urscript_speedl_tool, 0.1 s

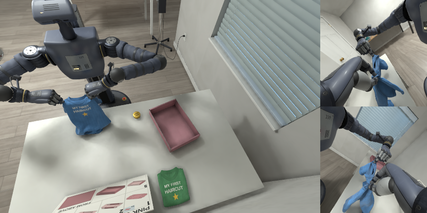R -504 682 442, 33 94 11, 91 -35 22, 0, tips 14 37 125, 17 51 126, 7 45 63, -10 43 56, -22 41 51. L -348 683 484, -34 94 -7, 90 35 27, 0, tips 14 -39 122, 17 -54 123, 7 -45 63, -10 -43 56, -22 -42 51. Base. Camera 1677, 4 85 53, 100 -5 0

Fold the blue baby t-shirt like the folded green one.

speedl(in_tool([0.000, 0.000, 0.000, 0.00, 0.00, 0.00]), a=5) # right
rq_move(254) # right
set_thumb([0.000, 0.000, 0.000]) # right
set_index([0.000, 0.000, 0.000]) # right
set_middle([0.000, 0.000, 0.000]) # right
set_ring([0.000, 0.000, 0.000]) # right
set_little([0.000, 0.000, 0.000]) # right
speedl(in_tool([0.000, 0.000, 0.000, 0.00, 0.00, 0.00]), a=5) # left
rq_move(255) # left
set_thumb([0.000, 0.000, 0.000]) # left
set_index([0.000, 0.000, 0.000]) # left
set_middle([0.000, 0.000, 0.000]) # left
set_ring([0.000, 0.000, 0.000]) # left
set_little([0.000, 0.000, 0.000]) # left
set_base([0.000, 0.000, 0.00])
